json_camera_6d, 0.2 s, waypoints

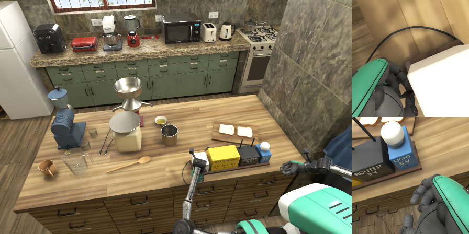R 607 320 1193, -76 57 31, 21 -23 95, 10, tips 17 29 106, 17 65 108, 7 44 74, -10 40 66, -21 39 59. L 171 353 1293, 62 24 74, 68 -65 -35, 0, tips 16 -36 106, 18 -56 109, 6 -45 63, -10 -43 55, -22 -42 51. Base. Camera 1170, -1 -74 -67
{"right": {"position": [0.607, 0.320, 1.193], "rotation": [-0.613, -0.788, -0.051, 0.212, -0.226, 0.951], "gripper": 0.010, "thumb": [0.017, 0.029, 0.106], "index": [0.017, 0.065, 0.108], "middle": [0.007, 0.044, 0.074], "ring": [-0.010, 0.040, 0.066], "little": [-0.021, 0.039, 0.059]}, "left": {"position": [0.171, 0.353, 1.293], "rotation": [-0.395, -0.723, 0.566, 0.676, -0.646, -0.354], "gripper": 0.000, "thumb": [0.016, -0.036, 0.106], "index": [0.018, -0.056, 0.109], "middle": [0.006, -0.045, 0.063], "ring": [-0.010, -0.043, 0.055], "little": [-0.022, -0.042, 0.051]}, "base": [0.000, 0.000, 0.000]}

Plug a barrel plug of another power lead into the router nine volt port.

{"right": {"position": [0.607, 0.320, 1.195], "rotation": [-0.613, -0.789, -0.048, 0.212, -0.223, 0.951], "gripper": 0.010, "thumb": [0.017, 0.029, 0.107], "index": [0.017, 0.065, 0.108], "middle": [0.007, 0.044, 0.074], "ring": [-0.010, 0.040, 0.066], "little": [-0.021, 0.039, 0.059]}, "left": {"position": [0.170, 0.353, 1.292], "rotation": [-0.396, -0.725, 0.564, 0.675, -0.646, -0.356], "gripper": 0.000, "thumb": [0.021, -0.057, 0.092], "index": [0.024, -0.035, 0.093], "middle": [0.006, -0.045, 0.063], "ring": [-0.010, -0.043, 0.055], "little": [-0.022, -0.042, 0.051]}, "base": [0.000, 0.000, 0.000]}
